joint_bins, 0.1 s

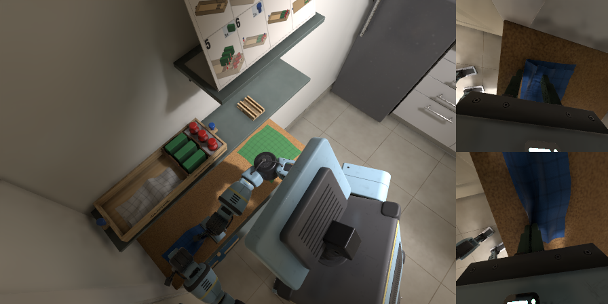R joints 101 5 -93 81 -118 72 9, 523 69 739, 20 15 -97, 93 -34 14, 2. L joints 61 10 -18 89 10 -108 -93, 581 237 738, 19 11 -98, 93 -33 14, 38. Torso joints 366. Base. Camera 320 178 1978, 22 -38 -90, -90 -43 -4

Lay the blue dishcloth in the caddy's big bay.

128 128 128 128 128 128 128 7 128 128 128 128 128 128 128 112 128 128 128 128
